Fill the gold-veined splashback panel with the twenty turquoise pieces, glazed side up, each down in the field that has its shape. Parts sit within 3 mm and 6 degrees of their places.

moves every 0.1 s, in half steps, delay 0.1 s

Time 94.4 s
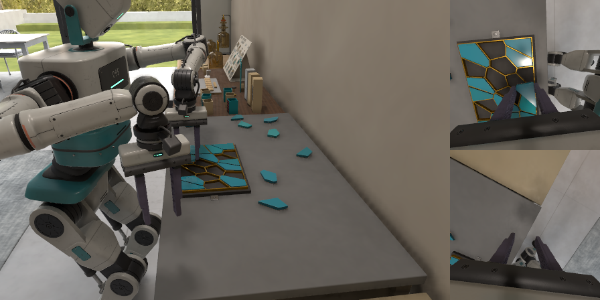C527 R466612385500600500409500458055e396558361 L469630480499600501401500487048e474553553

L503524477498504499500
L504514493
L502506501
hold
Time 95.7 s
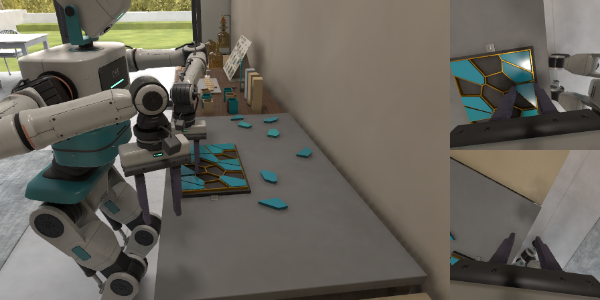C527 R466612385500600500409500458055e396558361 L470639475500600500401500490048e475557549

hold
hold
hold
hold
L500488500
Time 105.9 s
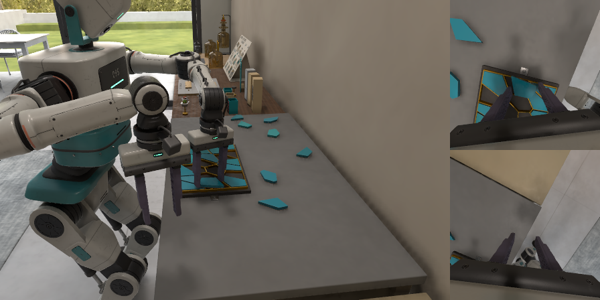C527 R466612385500600500409500458055e396558361 L488637458494600499413495450060e470562530

L500500500500500500490
L500498500500500500490
L500484500500500500490
L500470500
L500474500500500496500
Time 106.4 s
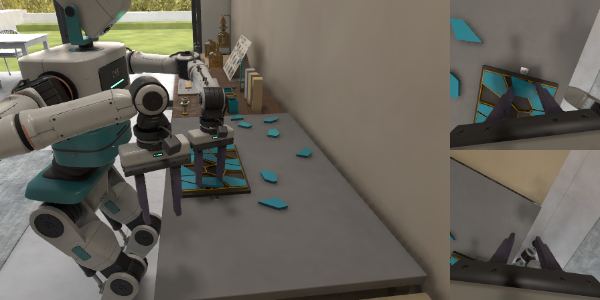C527 R466612385500600500409500458055e396558361 L488635458494600499413495450060e470561530

L500484500501500494500e499480502
L500488500501500494500
L500490500501498494500
L508500502500494496500
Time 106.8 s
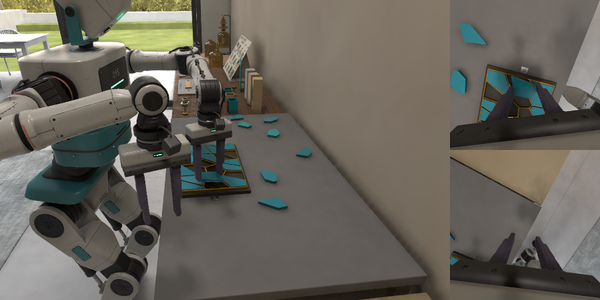C527 R466612385500600500409500458055e396558361 L488631458498600500413498450060e470557530

L514512503501488498500
L516516504500484500500
L514516503500486500500
L508514502500492500500
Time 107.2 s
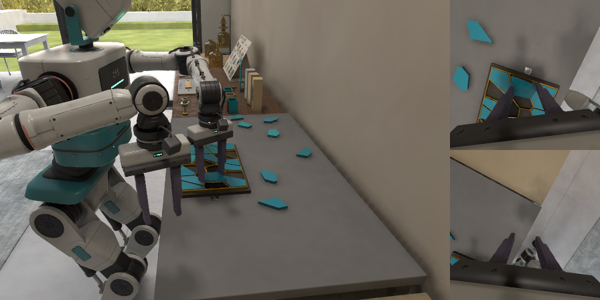C527 R466612385500600500409500458055e396558361 L491633458500600500418500442060e470559530

L502510501
L500506500
hold
hold
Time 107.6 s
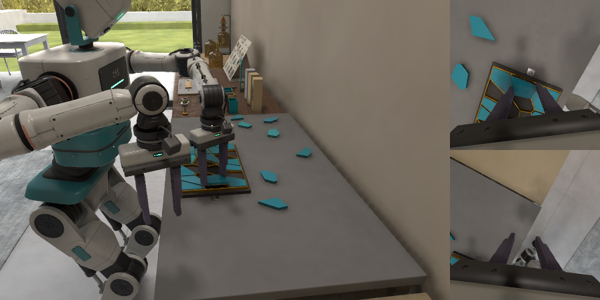C527 R466612385500600500409500458055e396558361 L491635458500600500420500440060e470560530

hold
L500502500
L499504502
L499508502
L500512500
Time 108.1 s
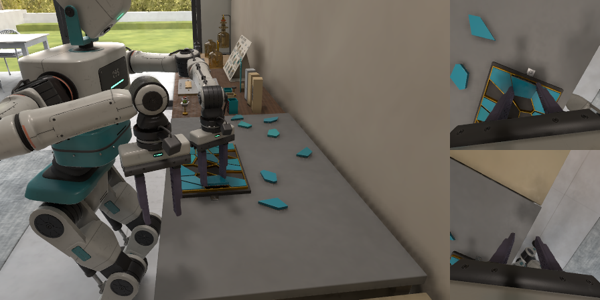C527 R466612385500600500409500458055e396558361 L491636459500600500420500441060e470560530

L501510498
L500508500500500500510
L500504500500500500508
hold
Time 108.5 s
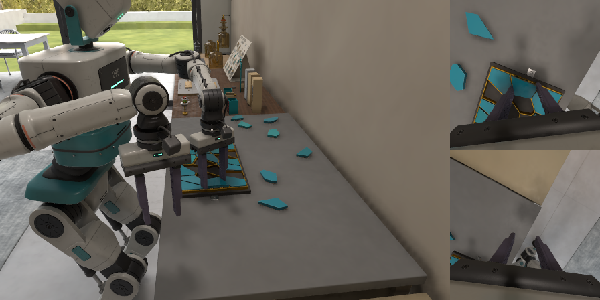C527 R466612385500600500409500458055e396558361 L491638459500600500420500440060e470561530

hold
hold
hold
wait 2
L500484500
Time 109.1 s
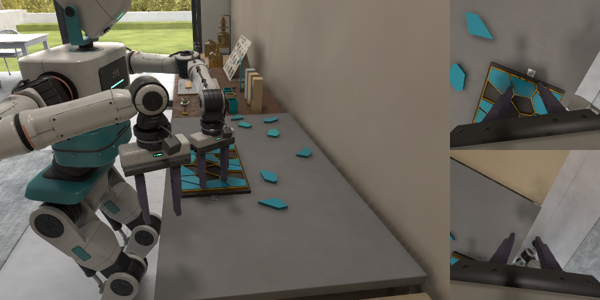C527 R466612385500600500409500458055e396558361 L491638458500600500420500440068e470561530

L500468500
L500450500498502499500
L500438500500504500500e496460503
L502424501500508500500
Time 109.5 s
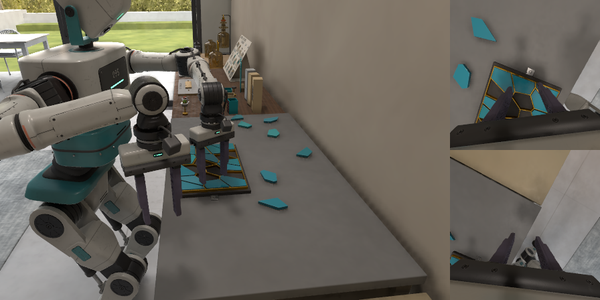C527 R466612385500600500409500458055e396558361 L491629458500600499419500441068e470555530

L499420502500510500500
L499432502500508500500
L502452501500506500500
L501476498
